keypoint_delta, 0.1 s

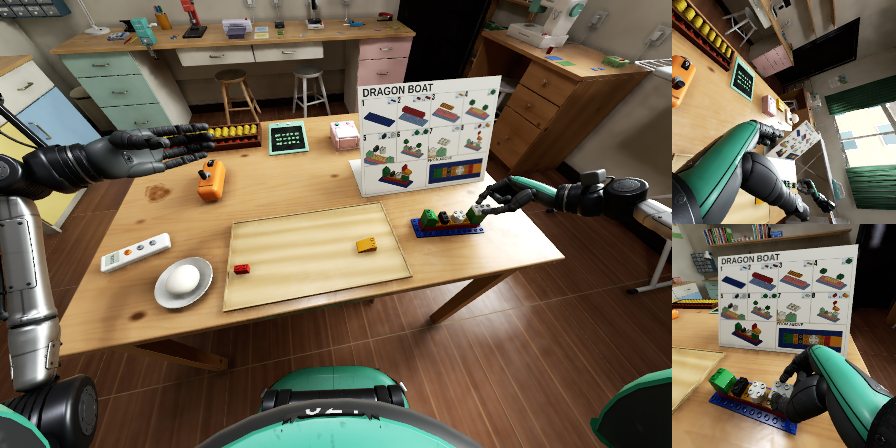R 385 429 388, -65 76 -1, -9 -7 99, 7, tips 17 31 123, 15 64 125, 7 43 68, -10 41 60, -22 40 54. L -254 211 347, 99 -13 3, -2 -37 -93, 96, tips 15 12 123, 21 -106 124, 4 -106 125, -13 -107 122, -28 -104 102. Base. Head -2 44. Camera 511, 0 79 61, 100 0 0

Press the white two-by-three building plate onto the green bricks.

R499492500501502487499500514t498487501i500509501m500500501r500499505l500499504 L500500500 B500500500
